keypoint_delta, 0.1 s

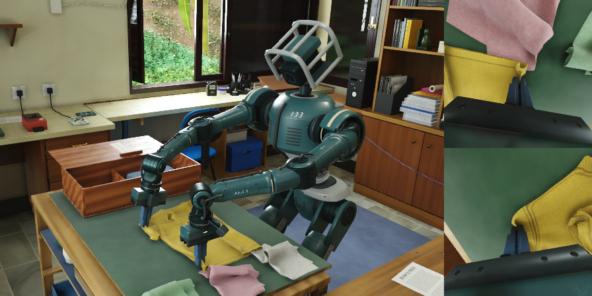R -239 732 1339, -16 98 -11, 80 20 57, 2. L -41 736 1128, 0 100 0, -82 0 -58, 2. Base. Camera 764, 1 32 95, 100 -3 0

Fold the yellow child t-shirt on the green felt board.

R501497500503501503496499498 L500498500504500503496500497
